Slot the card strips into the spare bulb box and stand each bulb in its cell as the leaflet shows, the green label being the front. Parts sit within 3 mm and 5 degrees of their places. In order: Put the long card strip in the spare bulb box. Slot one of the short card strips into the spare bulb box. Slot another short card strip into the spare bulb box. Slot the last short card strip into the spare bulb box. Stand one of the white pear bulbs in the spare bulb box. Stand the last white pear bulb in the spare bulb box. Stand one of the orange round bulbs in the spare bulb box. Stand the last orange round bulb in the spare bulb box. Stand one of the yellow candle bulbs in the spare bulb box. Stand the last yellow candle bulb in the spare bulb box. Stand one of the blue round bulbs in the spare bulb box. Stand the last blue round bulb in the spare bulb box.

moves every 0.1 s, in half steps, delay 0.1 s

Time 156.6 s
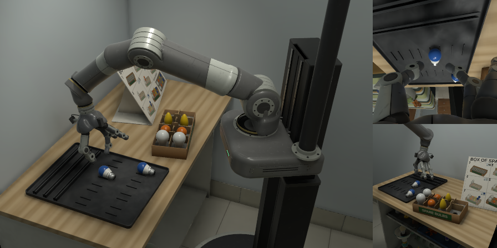C534 R428762592521596481554504584051t500462676i530625657m500536678r470625657e480638560

R501510498500506500500
R503524499500512500500
R504540500500518500500
R506550499500520500500
R507548497499516502500
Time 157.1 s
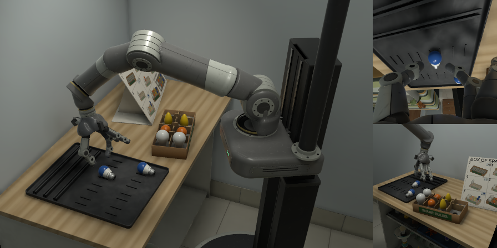C534 R429769591520596479563504578051t500462676i530625657m500536678r470625657e478643560

R506540494499510502500
R506528494
R505520496
R502508497
hold
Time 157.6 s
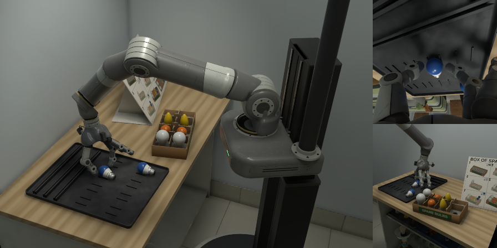C534 R430778590518596478567505574051t500462676i530625657m500536678r470625657e476646561

hold
R500500500
Rt500503500m500497500
Rt500505500m500490500
Rt500505500
Rt500505500m500495500
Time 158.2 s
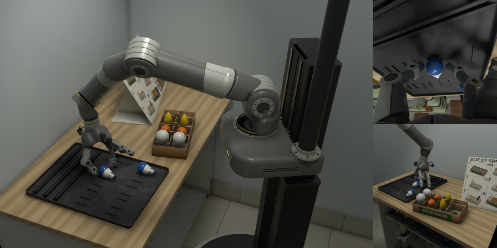C534 R430778590518596478567505574043t500464676i530625657m500531678r470625657e476646560

Rt500505500m500501500
Rt500502500i500499501m500496499
Rt500504498i500494505m500490497r500497503
Rt500506498i500493506m500485496r500492507
Ri500493506r500491508
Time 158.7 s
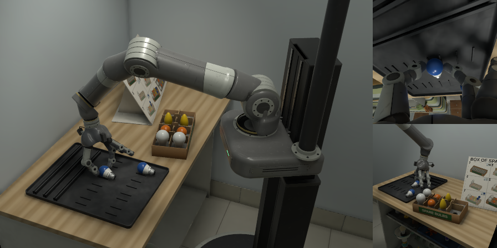C534 R430778590518596478567505574039t500467676i530622659m500529678r470623658e476646560

Rt500508498i500492506r500491507
Ri500492506r500491507
Ri500492506r500492505
Ri500492505r500493505
Ri500492505
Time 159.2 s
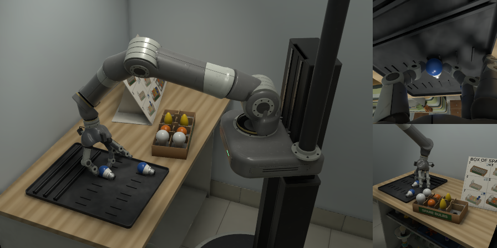C534 R430778590518596478567505574038t500467676i530611668m500528678r470609669e476646560

R500490500i500493504r500495503
R500478500i500493504r500499500
R506462509502496504500
R517450522506492509500i500495502r500498501
R531444541508488517500r500495503
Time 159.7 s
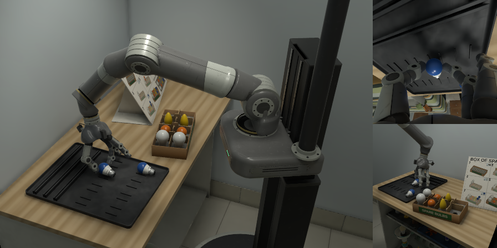C534 R431772592516597479565505576038t500467676i530601674m500528678r470606671e480638559

R543446559511482524500i500497501r500494503
R551450573512476526500i500496502
R555452578511474528500
R556454579511474528500r500497501
R558458580509474527500i500499500r500496502
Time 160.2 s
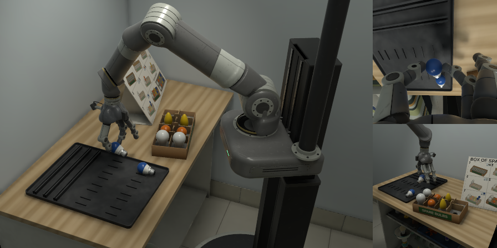C534 R443758610494599490546511588038t500467676i530595676m500528678r470600674e495615569

R556460579505474525500
R554464579504474524500
R552468578502474523500
R551472573500474522500
R549474572498474522500e553488569
